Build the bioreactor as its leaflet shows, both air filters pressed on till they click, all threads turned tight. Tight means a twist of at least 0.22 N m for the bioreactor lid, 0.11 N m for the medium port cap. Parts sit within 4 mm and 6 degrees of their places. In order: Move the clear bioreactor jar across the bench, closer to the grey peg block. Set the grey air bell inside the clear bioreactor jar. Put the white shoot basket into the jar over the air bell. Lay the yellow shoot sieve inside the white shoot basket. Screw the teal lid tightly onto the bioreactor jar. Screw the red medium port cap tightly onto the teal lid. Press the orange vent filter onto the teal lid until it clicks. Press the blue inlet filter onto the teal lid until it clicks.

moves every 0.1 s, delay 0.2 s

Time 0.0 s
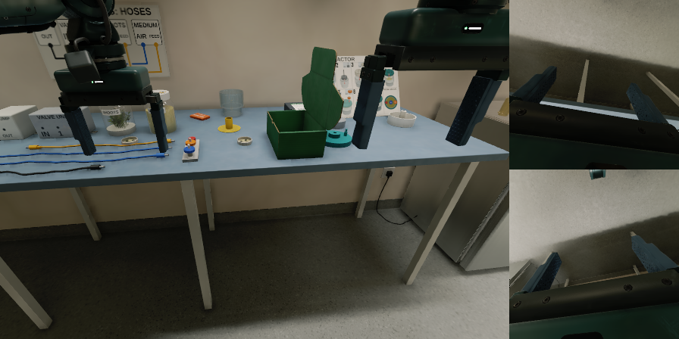C530 R547528316501600500400501491110e605492273 L447543342500600501400500491110e405501281 E495530

hold
R500498500 L500498500
R500493500e500493500 L500493500e500493500
R500487500e500486500 L500487500e500486500
R500480500e500480500 L500480500e500480500
R500476500e499478500 L500475500e501478500
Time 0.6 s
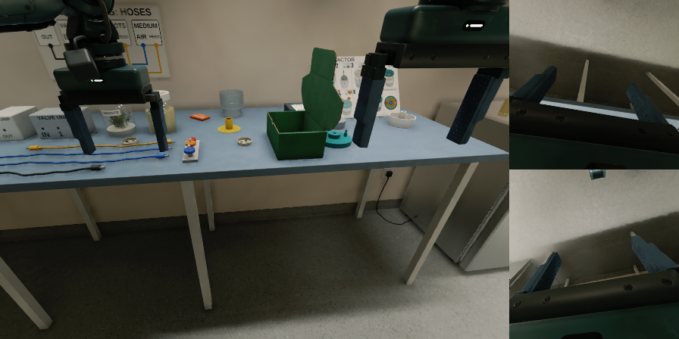C530 R547528316500600500400500491110e605492273 L447543342500600501400500491110e405501281 E495530

R500473500e499477500 L500473500e501477500
R500476500e499478500 L500476500e500478500
R500479500e500479500 L500479500e500479500
R500479500e500479500 L500480500e500479500
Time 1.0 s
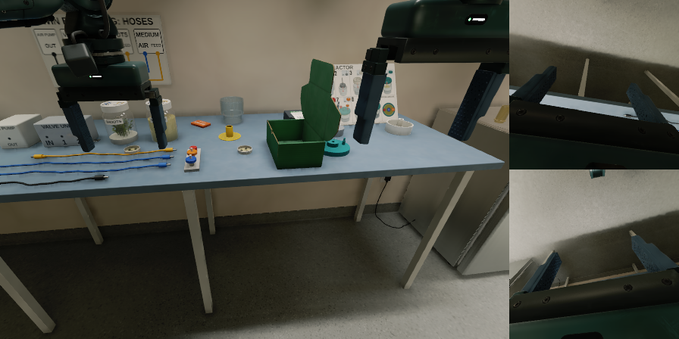C530 R547527316500600500400500491110e605492273 L447541342500600501400500491110e405500281 E495530

R500478500e500479500 L500479500e500478500
R500478500e500478500 L500479500e500478500
R500480500e500478500 L500479500e500478500
R500479500e500478500 L500478500e500478500
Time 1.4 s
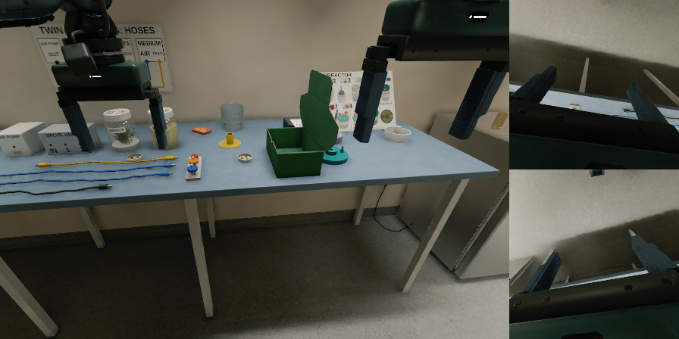C530 R547527316500600500400500491110e605492273 L447541342500600501400500491110e405500281 E495530

R500478500e500479500 L500478500e500479500
R500479500e500480500 L500479500e500480500
R500480500e500480500 L500480500e500480500
R500481500e500480500 L500481500e500480500
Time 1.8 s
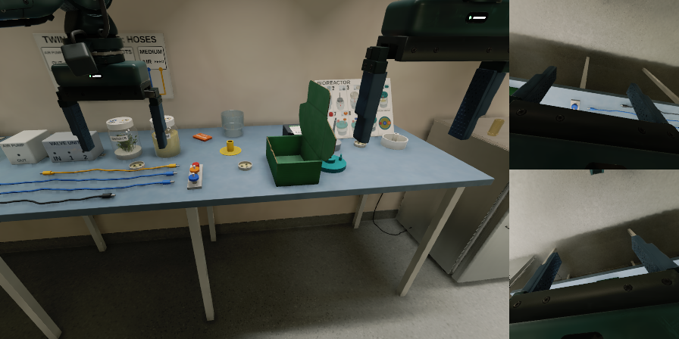C530 R547526316500600500400500491110e605491273 L447541342500600501400500491110e405500281 E495530

R500484500e501481500 L500484500e499481500
R500490500e502485500 L500490500e498485501
hold
hold
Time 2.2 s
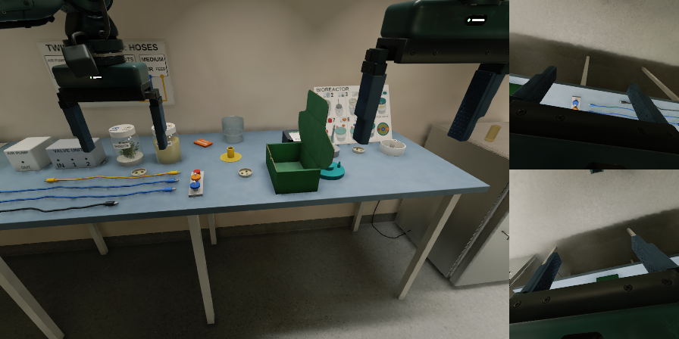C530 R547528316501600500400501491110e605492273 L447543342500600501400500491110e405501281 E495530

hold
hold
hold
R500498500 L500498500
R500493500e500493500 L500493500e500493500
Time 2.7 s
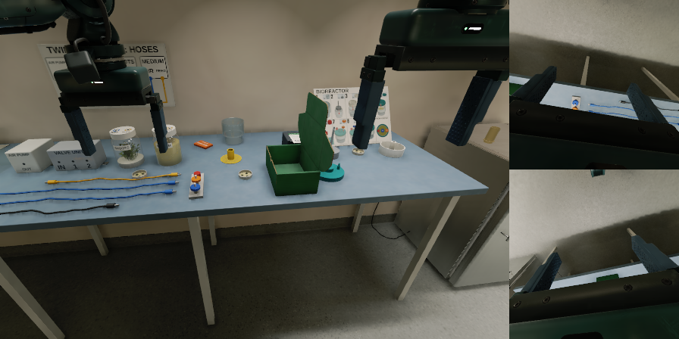C530 R547528316500600500400500491110e605492273 L447543342500600501400500491110e405501281 E495530

R500485500e500484500 L500485500e500484500
R500477500e500478500 L500477500e500477500
R500474500e499477500 L500473500e501476500
R500473500e499477500 L500473500e501476500
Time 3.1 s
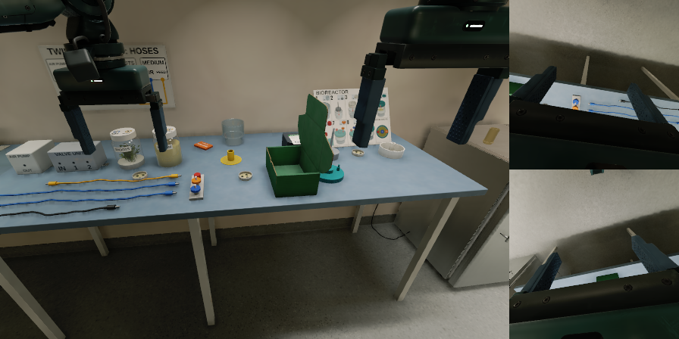C530 R547528316500600500400500491110e605491273 L447543342500600501400500491110e405499281 E495530

R500475500e499477500 L500476500e501478500
R500478500e500478500 L500478500e500479500
R500481500e500479500 L500480500e500479500
R500485500e502480500 L500485500e498480500
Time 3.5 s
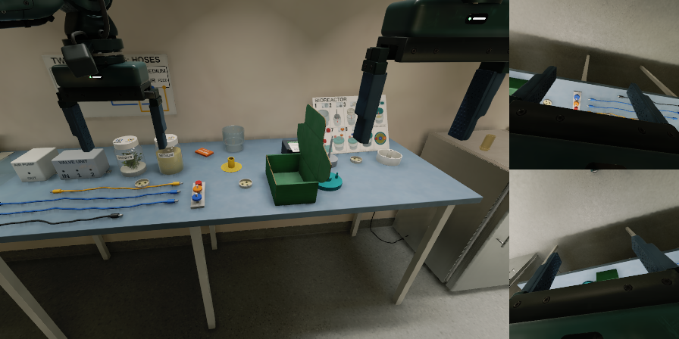C530 R547527316500600500400500491110e605490273 L447541342500600501400500491110e405499281 E495530

hold
hold
hold
hold
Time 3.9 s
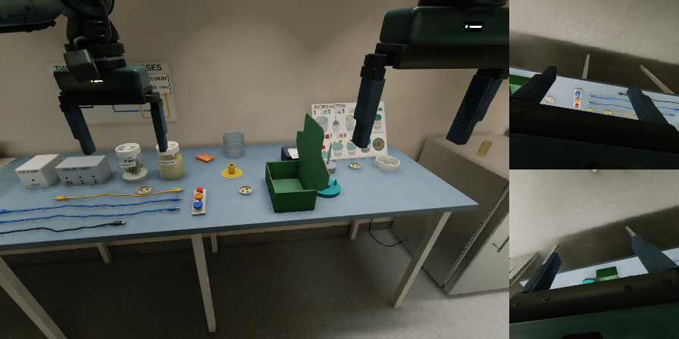C530 R547529316501600500400501491110e606492273 L447543342500600501400500491110e405501281 E495530

hold
hold
B504500500
B510499500
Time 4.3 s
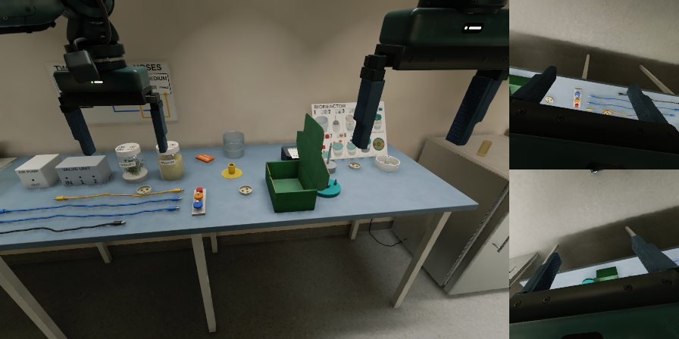C530 R547528316500600500400500491110e605492273 L447543342500600501400500491110e405501281 E495530

B518497500
B526496500
B534496500
B541495500
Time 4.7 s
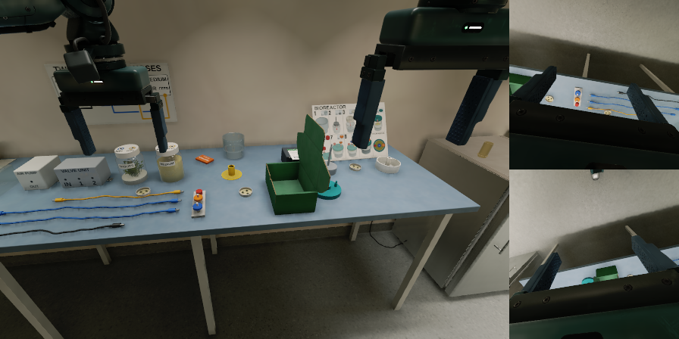C530 R547528316501600500400501491110e606492275 L447543342500600501400500491110e405501283 E495530

B547494501
B553493501
B557493500
B562492500
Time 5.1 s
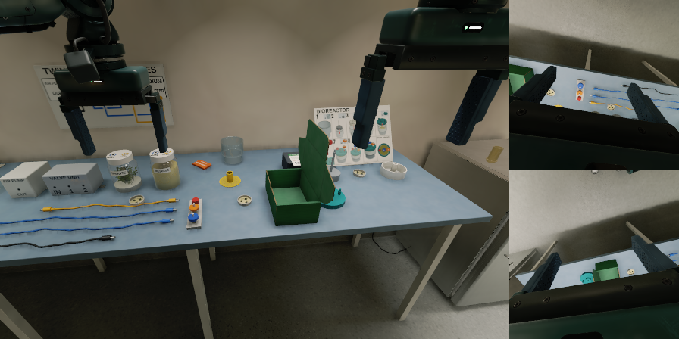C530 R547528316501600500400501491110e606492276 L447543342500600501400500491110e405501284 E495530

L500500501 B566492500
B569491501
B571491500
B573490500
